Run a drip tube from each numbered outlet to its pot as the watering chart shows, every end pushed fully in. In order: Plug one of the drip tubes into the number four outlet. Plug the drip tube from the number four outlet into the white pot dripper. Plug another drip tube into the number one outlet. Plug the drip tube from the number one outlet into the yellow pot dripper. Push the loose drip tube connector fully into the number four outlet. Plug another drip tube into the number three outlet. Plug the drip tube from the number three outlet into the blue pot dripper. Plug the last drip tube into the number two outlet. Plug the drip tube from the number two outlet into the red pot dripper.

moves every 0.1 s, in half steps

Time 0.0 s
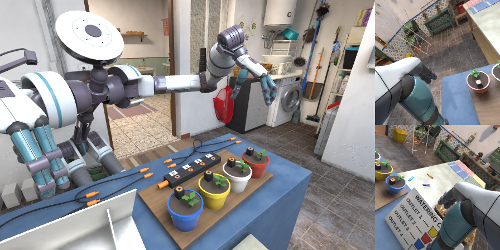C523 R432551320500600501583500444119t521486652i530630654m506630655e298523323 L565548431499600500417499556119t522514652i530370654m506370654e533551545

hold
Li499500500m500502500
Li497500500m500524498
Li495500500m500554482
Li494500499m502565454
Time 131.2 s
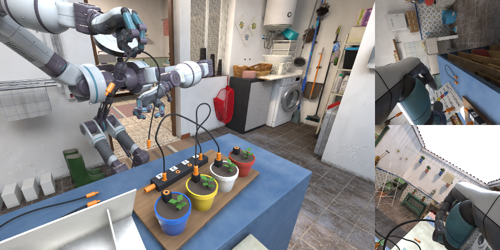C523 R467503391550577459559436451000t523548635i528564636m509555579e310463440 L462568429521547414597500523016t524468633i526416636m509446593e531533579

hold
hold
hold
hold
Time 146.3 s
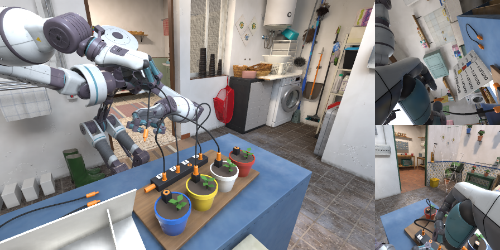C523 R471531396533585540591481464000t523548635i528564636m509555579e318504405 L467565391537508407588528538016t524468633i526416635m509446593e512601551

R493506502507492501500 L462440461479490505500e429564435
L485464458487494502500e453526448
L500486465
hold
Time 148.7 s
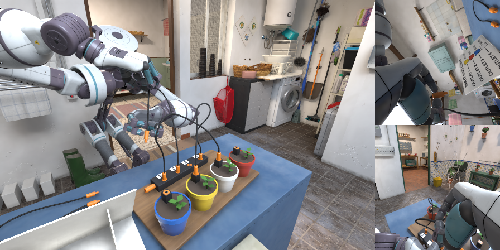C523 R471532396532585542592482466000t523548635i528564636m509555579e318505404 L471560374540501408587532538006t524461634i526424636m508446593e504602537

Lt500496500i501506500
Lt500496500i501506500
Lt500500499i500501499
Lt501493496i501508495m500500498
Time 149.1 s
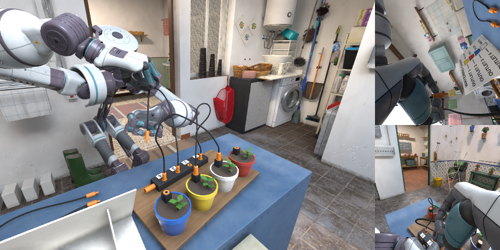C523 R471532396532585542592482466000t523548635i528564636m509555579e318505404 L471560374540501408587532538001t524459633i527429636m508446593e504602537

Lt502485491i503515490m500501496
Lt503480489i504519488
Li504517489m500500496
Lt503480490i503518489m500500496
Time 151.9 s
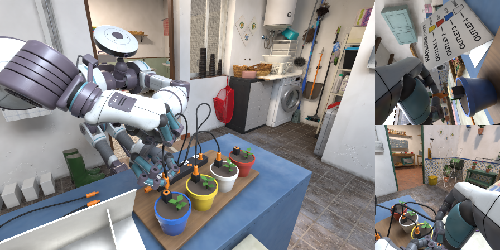C523 R488550343532585543593482467000t523548635i528564636m509555579e356519394 L489577339568540439561515577000t523456633i527431635m509445578e490556505

Re497506497 L497500503
hold
hold
hold
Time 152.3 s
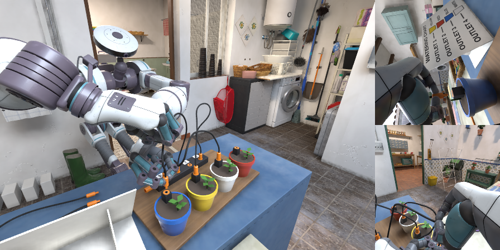C523 R488550343532585542592482466000t523548635i528564636m509555579e355520394 L489577340568540438562515577000t523456633i527431635m509445578e490557505

hold
hold
hold
L500502500
L500506500
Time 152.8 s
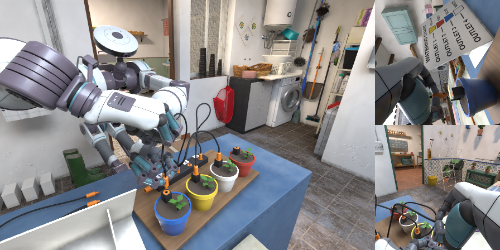C523 R487550343532585542592482466000t523548635i528564636m509555579e355520394 L489577340568540438562515577000t523456633i527431635m509445578e490557505

L497508500
L497508500
L499508501
L500510500
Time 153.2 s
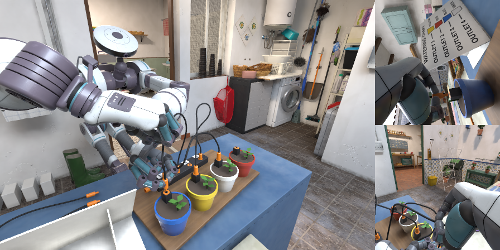C523 R487550343532585542592482466000t523548635i528564636m509555579e355520394 L489579340568540438562515577000t523456633i527431635m509445578e490558505

L500510500
L500510500
L500508500
hold
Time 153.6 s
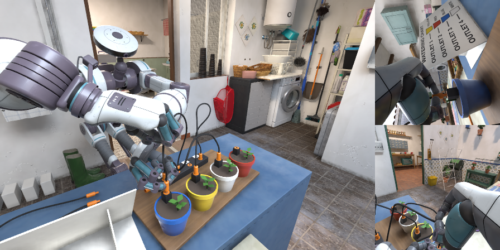C523 R488550343532585542592482466000t523548635i528564636m509555579e355520394 L489580340568540438562515577000t523456633i527432635m509445578e490560505

hold
hold
hold
L500504500
L500506500
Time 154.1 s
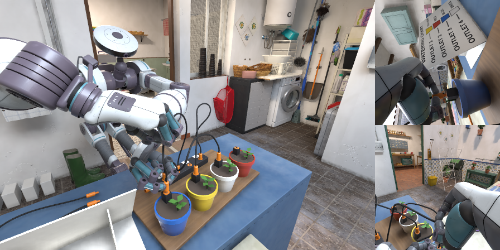C523 R487550343532585542592482466000t523548635i528564636m509555579e355520394 L489580340568540438562515577000t523456633i527432635m509445578e490560505

hold
L501508499
L501510499
L501514499
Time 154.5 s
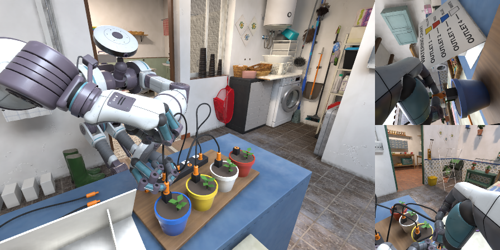C523 R487550343532585542592482466000t523548635i528564636m509555579e355520394 L489581340568540438562515577000t523456633i527431635m509445578e489560505

L503514500
L503514500
L503516500t505479488i505521487
L503518500
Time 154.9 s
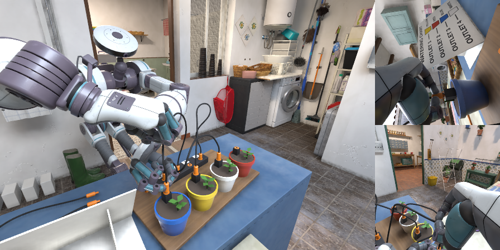C523 R487550343532585542592481466000t523548635i528564636m509555579e355520394 L489581340568540438562515577000t522455633i527431635m509445578e489561505

L504520498
L504522498
L504522498
L506520500
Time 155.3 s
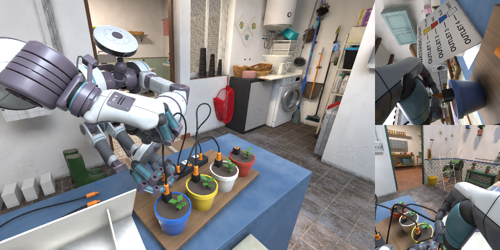C523 R487550343532585542592481466000t523548635i528564636m509555579e355520394 L489583340567540438562515577000t522455633i527431635m509445578e489562505

L506522500
L506524500
L504526498
L503504497
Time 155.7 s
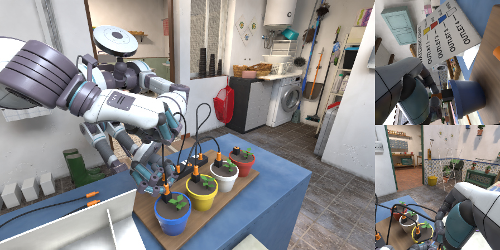C523 R487550344532585542592481466000t523548635i528564636m509555579e355520394 L489583340567540438562515577000t520455632i527431636m509445578e489562505

hold
L504504498
hold
hold
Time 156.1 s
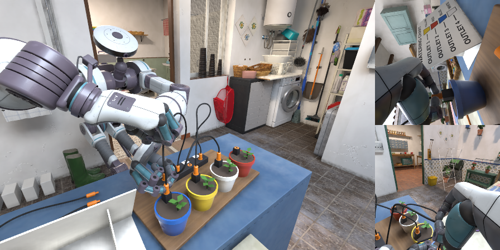C523 R487550343532585542592481466000t523548635i528564636m509555579e355520394 L489583340568540438562515577000t521455633i527431636m509445578e489562505

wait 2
L503502500t506478488
Lt505482491i504517489m500500502
L500500500t504494496i501505495m500500507
Lt503505500i499492499m500502510
Lt503507501i499489500m500500507
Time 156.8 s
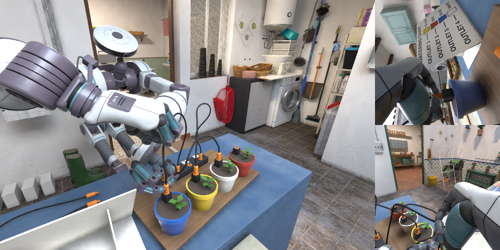C523 R488550343532585542592482466000t523548635i528564636m509555579e355520394 L489583340568540438562515577000t523456632i527429634m509446585e489562505

Lt502508502i499489501m500500503
Lt500505501i499495501m500500503
L499498501t500501500i500499500m500500505
L489492512i500501500
